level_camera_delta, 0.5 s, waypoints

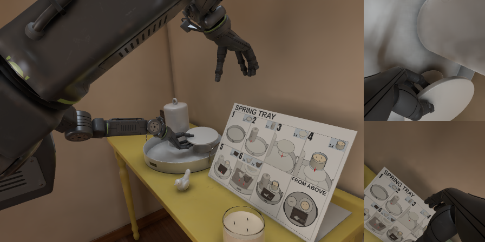R 123 102 632, 0 100 0, 86 0 51, 81, tips 13 -10 103, 18 89 104, 3 90 105, -11 90 102, -24 88 86. L 3 439 1031, 98 1 19, 4 -98 -17, 5, tips 12 -28 104, 25 -46 103, 3 -47 104, -11 -46 102, -24 -47 92. Base. Camera 517, -3 32 95, 100 10 0

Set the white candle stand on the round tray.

R500500500500500500500 L501506499500500500503t500502500i501499500m500498500r500497500l500497500 B500500499
